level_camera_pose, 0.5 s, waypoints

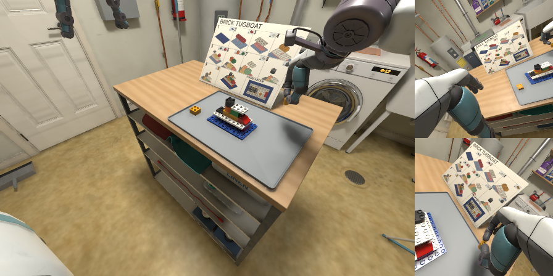R 256 250 441, -1 100 0, 22 0 97, 0, tips 24 43 133, 28 72 136, 9 54 81. L -267 60 466, 0 100 0, -48 0 -88, 119, tips 21 14 152, 30 -130 154, 6 -130 154. Camera 360, 0 69 73, 100 0 0
R564563360499600500522500597000t500500500i500500500m500500500 L433515366500600500452500412119t500500500i500500500m500500500

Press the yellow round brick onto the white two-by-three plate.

R537561359500600500557500582000t501505498i501495497m500502497 L433515367500600500452500412119
